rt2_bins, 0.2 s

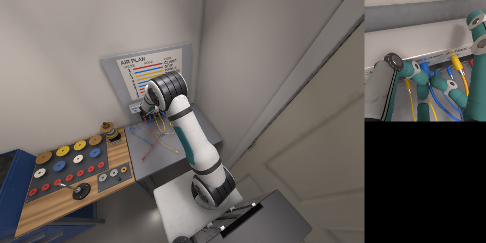R 764 15 201, 69 -35 -64, -72 -47 -52, 7, tips 0 -7 128, 89 -29 145, 10 12 133, -10 8 131, -90 -30 145. Base. Camera 11 152 880, 57 -29 -77, -45 -89 0

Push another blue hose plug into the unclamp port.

0 123 128 128 128 128 128 255 128 128 128 128 128 128 128 129 129 127 128 129 128 128 128 128 128 128
